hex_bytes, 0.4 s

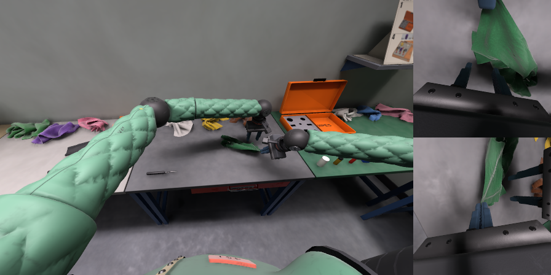R 300 570 474, -25 86 44, -7 -47 88, 2. L 272 583 584, 0 100 0, -100 0 -8, 46. Base. Head -5 44. Camera 1441, 0 70 71, 100 0 0

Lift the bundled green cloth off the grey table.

800800800800800800FFF80C7F283F8198068019BF800800800800800
